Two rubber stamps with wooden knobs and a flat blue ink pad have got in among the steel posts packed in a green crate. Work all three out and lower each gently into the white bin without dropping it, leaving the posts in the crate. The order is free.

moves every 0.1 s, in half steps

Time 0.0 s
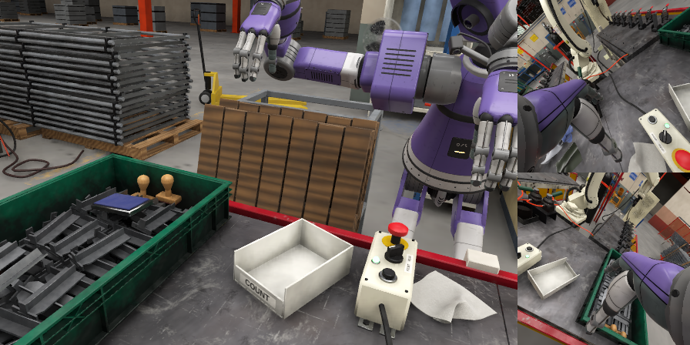C523 R505528454500600500459500409096t515488623i521606624m504606625r487607622e521530530 L587547380500600500541500591096t515512623i521394624m504394625r487393622e669513383

hold
hold
Ri501500500r500489501
Ri502500500m501500500r500458494
Rm502500500r502437467
Rm502500500r503451448
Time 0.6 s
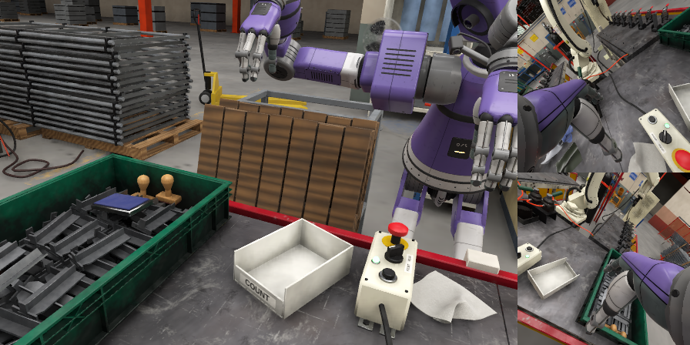C523 R505528454500600500459500409096t515488623i523605624m505606625r489549601e521530530 L587547380500600500541500591096t515512623i521394624m504394625r487393622e669513383

Ri501500500r502480459
Rr501497481
Rr500499493
Rr500500495
R500504500 L500506500e498518496
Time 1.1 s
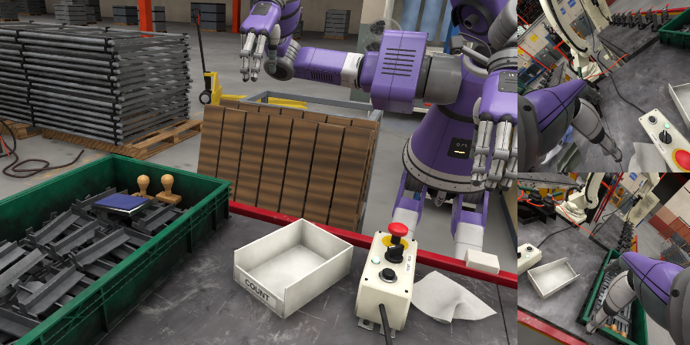C523 R505528454500600500459500409096t515488623i524605624m506606625r490540567e521530530 L587547380500600500541500591096t515512623i521394624m504394625r487393622e669513383

R500516498e496518496 L500518500e489548491
R500532498e495538490 L500534500e483576490
R498546498e495552488 L498546498e481592488
R498554500e497558492 L498554498e479596490
R500560500502500500500e498562496 L500560498e481598492
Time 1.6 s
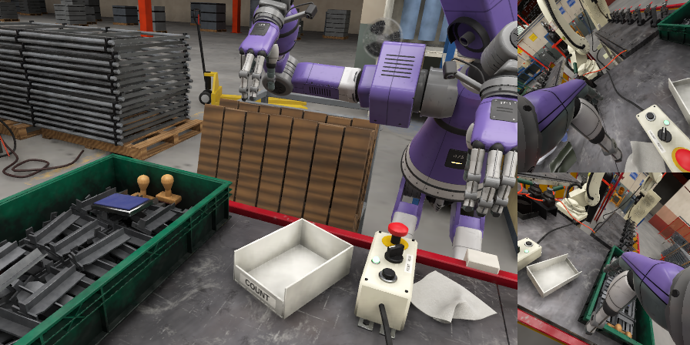C523 R505539454500600500459500409096t515488623i524605624m506606625r490540567e520541529 L586558380500600500541500591096t515512623i521394624m504394625r487393622e665533380

R500554500e497556494 L500554500e483586494
R500540500e497546492 L500540500e486564495
R500534500e497544492 L500536500e487556495
R500538500e497546492 L500538500e486562495
R500538500e497548492 L500538500e484560496
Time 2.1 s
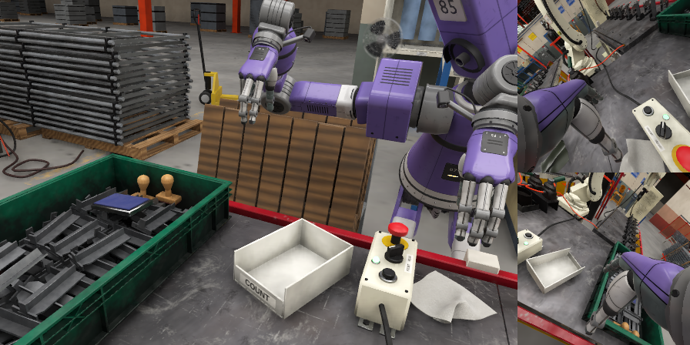C523 R505551454500600501459501409096t515488623i524605624m506606625r490540567e520554527 L586570380500600500541500591096t515512623i521394624m504394625r487393622e661553379

R500538500e495550490 L500538502e489550493
R502532502498500500500e495550484 L500532502e493536491
R502520502e495538484 L500518502e495522492
R500506502e495516488
L500498500
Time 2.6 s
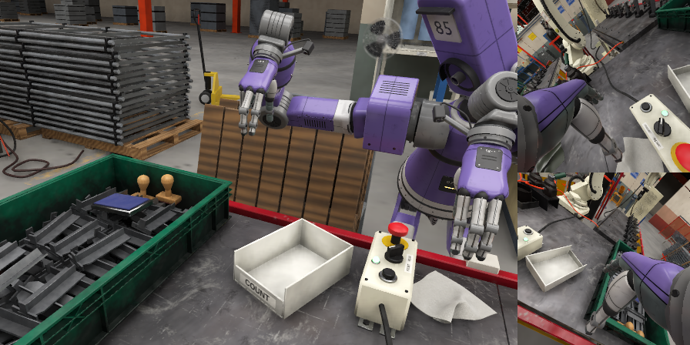C523 R505556454500600500459500409096t515488623i524605624m506606625r490540567e518564524 L586575380500600500541500591096t515512623i521394624m504394625r487393622e659561377

hold
hold
hold
R481506494t500504501i500496501m500496500 L502502500e508492499
R463510487500500502500t500506502i500494502m500497501r500500499 L504502500e512484499
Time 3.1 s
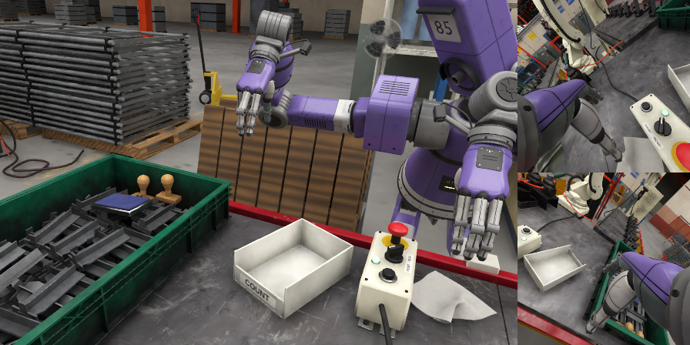C523 R503557453500600500459500409096t515490624i524603625m506604625r490540566e518564524 L587575380500600500541500591096t515512623i521394624m504394625r487393622e659561377

R442516483498500504500t500522504i499487503m500488501r500500497 L508500497e518486496
R426522479499500506500t500504501i500498500m500499500r500501500 L512502495e518488496
R413524474499500506500t500512502i500496501m500495500r500501499 L513500493e522488496
R409524472499500508500t500490498i501506498m500504499r500500501 L515500493e526488496
R405526471497502508500i500504499 L517500492e528490495
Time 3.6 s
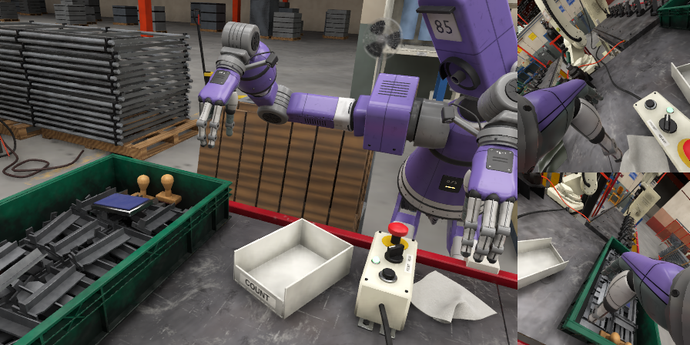C523 R481562447495600499459497409085t515499626i524598626m506600626r490540565e517561522 L590575379500600500541500591096t515512623i521394624m504394625r487393622e665557376

R405526471497502508500 L519500490e526486498
R405526471499500508500m500501500 L521500490e528488497
R407526471499500510500 L521500492e530490497
R405528471497502510500 L521500490e532492497
R407528471497502508500 L521500490e528488499
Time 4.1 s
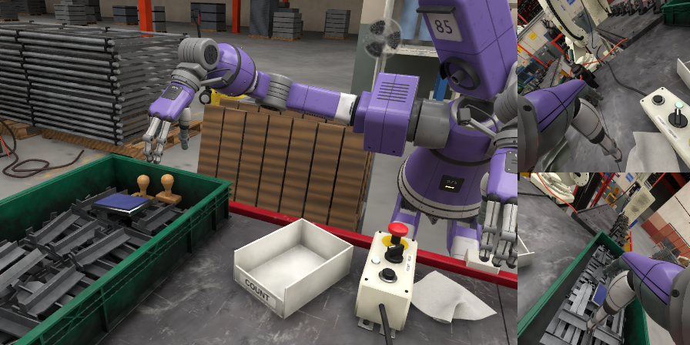C523 R455570440489599498459494409094t515492624i524601626m506602625r490540566e515551515 L596575376500600500541500591096t515512623i521394624m504394625r487393622e672554375

R411528472497502506500 L519500492e528488499
R419528473497500506500 L517500492e526490500
R430530476499500506500 L515500493e520486502
R442526481499500506500 L511500493e518484502
R456520484 L508500497e512484503
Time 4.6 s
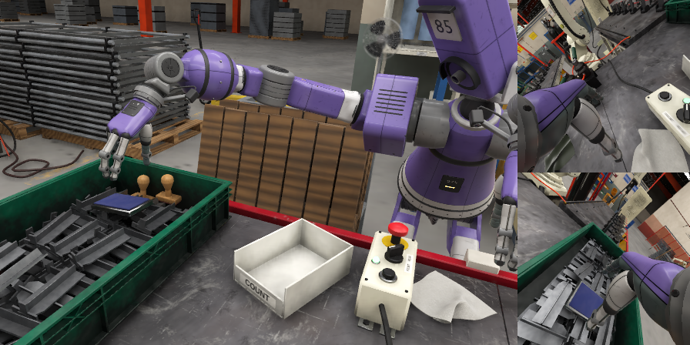C523 R436577434485599497459491409094t515492624i524601626m506602625r490540566e514543497 L600575374500600500541500591096t515512623i521394624m504394625r487393622e679550375

R469518489498502504500 L504502500e512490501
R481508492 L502500498
hold
hold
R500500500
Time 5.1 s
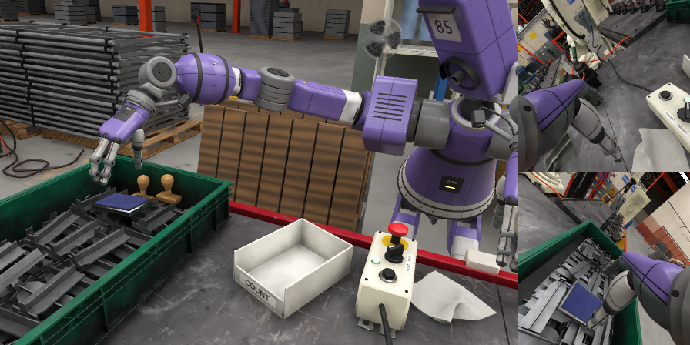C523 R433579433484599497458490410094t515492624i524601626m506602625r490540566e513544490 L600575374500600500541500591096t515512623i521394624m504394625r487393622e680549376

R500504500
R500518502
R498534502
R496550504500498498500
R498558504 L500500500
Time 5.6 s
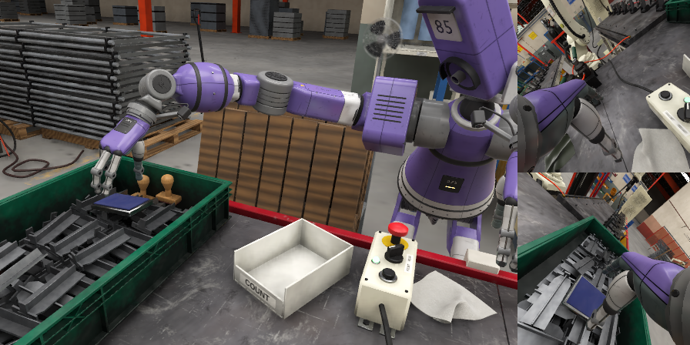C523 R433587434484599497459491409094t515492624i524601626m506602625r490540566e513547491 L600575374500600500541500591096t515512623i521394624m504394625r487393622e680549376

R498556502500500500500
R500546500
R500534502
R500522500
R500510500
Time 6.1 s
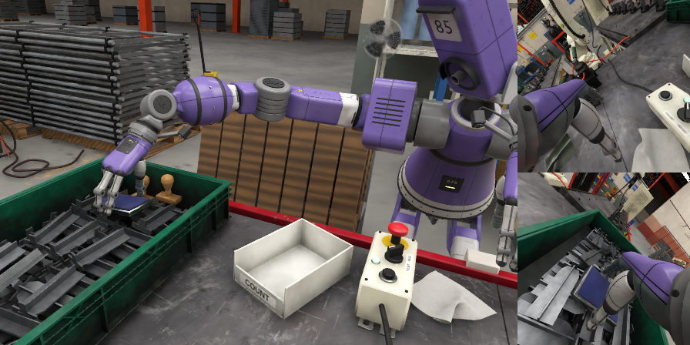C523 R433597434484599497459491409094t515492624i524601626m506602625r490540566e512551493 L600575374500600500541500591096t515512623i521394624m504394625r487393622e680549376

R500504500
hold
hold
Rt500502500i500498500m500497500
Rt500508500i500492500m500492500
Rt500511500i500489500m500488500
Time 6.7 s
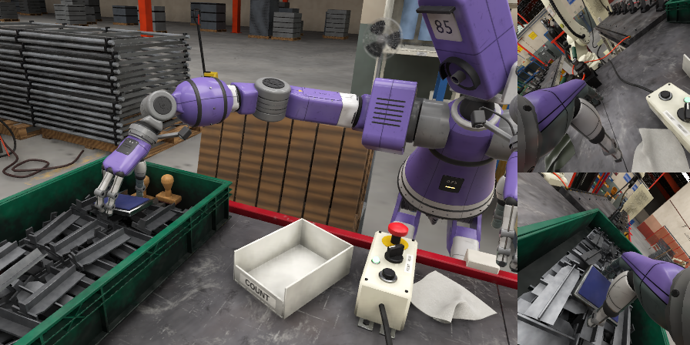C523 R433597434484599497459491409082t515498625i523595626m506596625r490540566e512551493 L600575374500600500541500591096t515512623i521394624m504394625r487393622e680549376

Rt500511500i500490500m500488500
Rt500510500i500490500m500489500
Rt500507500i500498500m500498499
Rt501526499i499491501m500491499r500500498
Rt502543494i499482500m500482497r500500497
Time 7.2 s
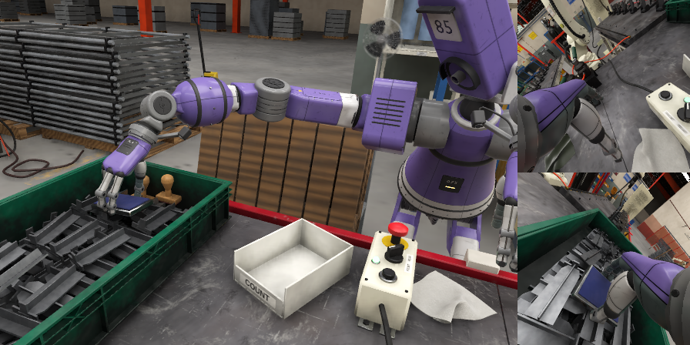C523 R433597434484599497459491409070t515505625i523590626m506590625r490540565e512551493 L600575374500600500541500591096t515512623i521394624m504394625r487393622e680549376

Rt503546491i499478498m500479496r500500497
Rt503545490i499475497m499476495r500500497
Rm499476495r500500497
Ri498476498r500500497
Rt504546490r500501497
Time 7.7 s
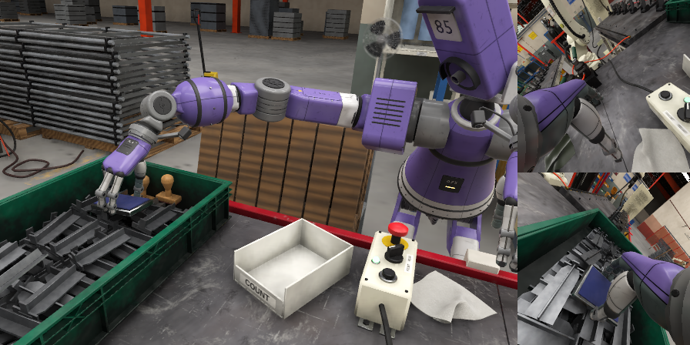C523 R433597434484599497459491409068t515506625i524589626m506589625r490540560e512551493 L600575374500600500541500591096t515512623i521394624m504394625r487393622e680549376

hold
R500484500
R500466500r500501498
R506444497502504502500
R516430495504510502500
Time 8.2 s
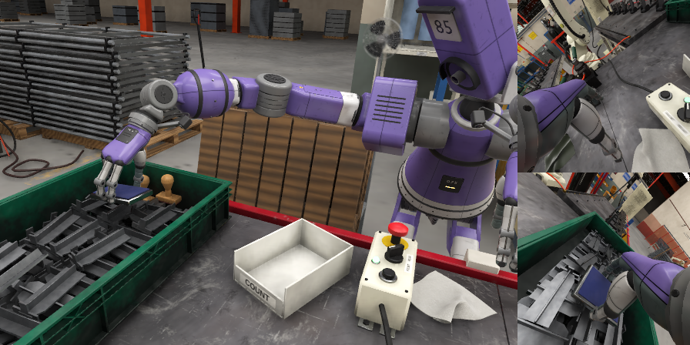C523 R433589433483599499457491410068t516505625i523589626m506589625r490542557e513548493 L600575374500600500541500591096t515512623i521394624m504394625r487393622e680549376

R539442484504514502500r500501499
R568470476502514502500
R586488470502512502500
R593496467504512500500
R597500465504512500500
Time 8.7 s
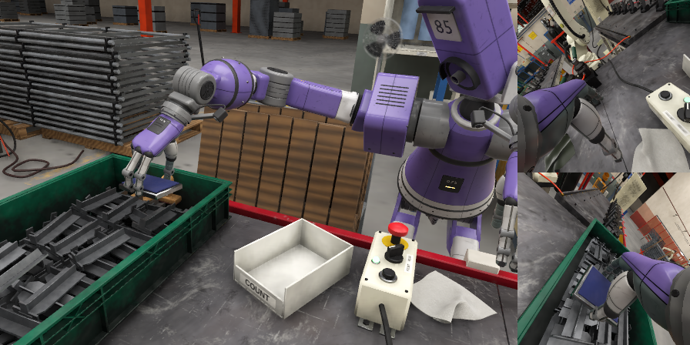C523 R453583426482598504446493416068t516505625i523589626m506589625r490543556e514546506 L600575374500600500541500591096t515512623i521394624m504394625r487393622e680549376

R597502465504512502500
R597502465502512502500
R597502465502512500500
R597502465504512498500
R595502465504512500500
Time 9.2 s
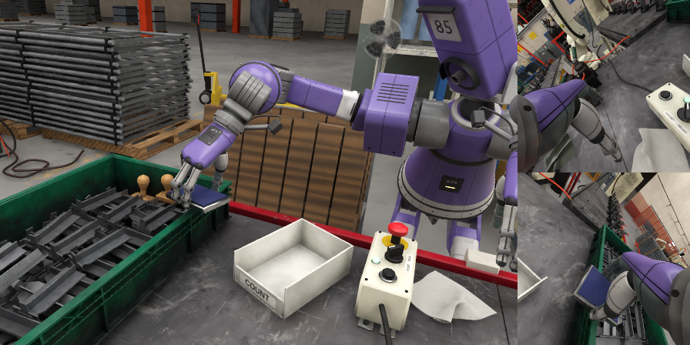C523 R479583417481598509437495423068t516505625i523589626m506589625r490543556e515543507 L600575374500600500541500591096t515512623i521394624m504394625r487393622e680549376

R597502465504512500500
R597502467504512500500e504464457
R595504467504510500500
R591510467504510500500t502546490m500477496
R585520468504510500500
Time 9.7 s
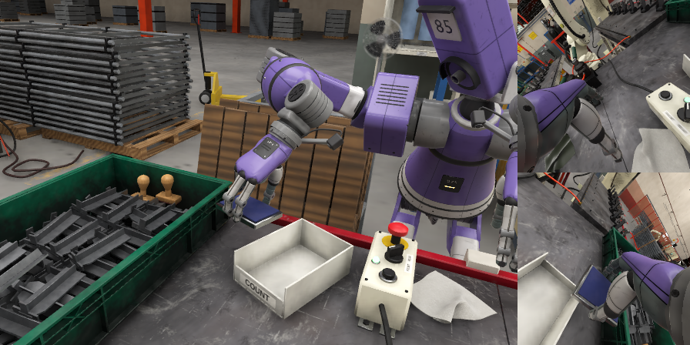C523 R505585408481597514429497430068t515505625i523589626m506589625r490543556e517533495 L600575374500600500541500591096t515512623i521394624m504394625r487393622e680549376

R580534470502508500500
R564540476502506498500
R550540481502504498500
R539534486
R529526491500502500500
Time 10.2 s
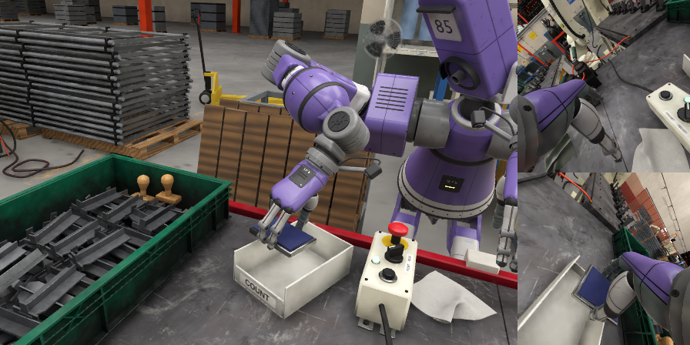C523 R520595403482597517426498433068t515505625i524589626m506589625r490543556e520528481 L600575374500600500541500591096t515512623i521394624m504394625r487393622e680549376

R518516494
hold
hold
R500502500
R504516498
R508534497502502498500
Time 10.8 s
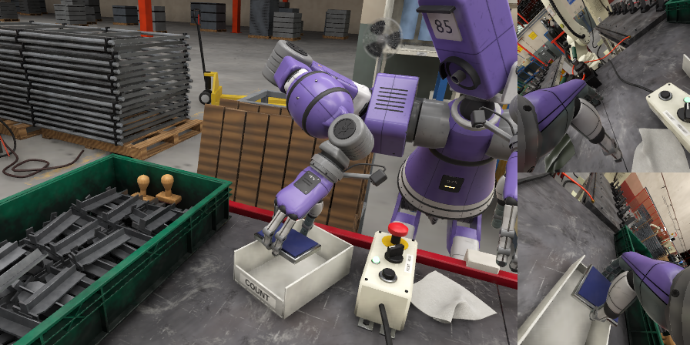C523 R521598402483597517426498433068t515505625i524589626m506589625r490543556e520528478 L600575374500600500541500591096t515512623i521394624m504394625r487393622e680549376

R506552497
R504560498
R502558500
R502552500
R500540500
